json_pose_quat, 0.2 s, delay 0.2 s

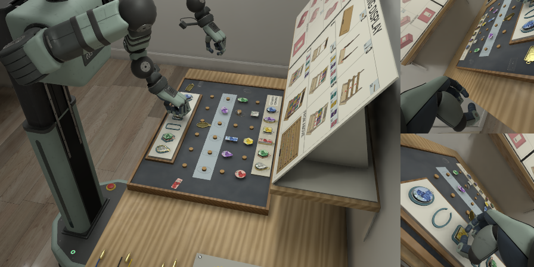R 363 30 41, 1 0 -100, 100 -4 1, 2, tips 14 28 89, 15 49 91, 6 37 62, -8 34 55. L 407 376 84, 0 1 -100, -92 38 0, 7, tips 15 -25 91, 15 -54 92, 5 -36 63, -8 -34 55. Base. Camera 705 -895 805, -21 73 -65, 97 26 -3
{"right": {"position": [0.363, 0.030, 0.041], "rotation": [0.002, 0.720, 0.694, 0.003], "gripper": 0.002, "thumb": [0.014, 0.028, 0.089], "index": [0.015, 0.049, 0.091], "middle": [0.006, 0.037, 0.062], "ring": [-0.008, 0.034, 0.055]}, "left": {"position": [0.407, 0.376, 0.084], "rotation": [0.003, -0.556, 0.831, 0.002], "gripper": 0.007, "thumb": [0.015, -0.025, 0.091], "index": [0.015, -0.054, 0.092], "middle": [0.005, -0.036, 0.063], "ring": [-0.008, -0.034, 0.055]}, "base": [0.000, 0.000, 0.000]}

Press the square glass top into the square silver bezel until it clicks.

{"right": {"position": [0.361, 0.030, 0.022], "rotation": [0.000, 0.720, 0.694, 0.000], "gripper": 0.000, "thumb": [0.016, 0.044, 0.081], "index": [0.018, 0.034, 0.083], "middle": [0.006, 0.037, 0.057], "ring": [-0.008, 0.034, 0.052]}, "left": {"position": [0.408, 0.376, 0.083], "rotation": [0.002, -0.556, 0.831, 0.003], "gripper": 0.008, "thumb": [0.014, -0.025, 0.091], "index": [0.014, -0.054, 0.092]}}
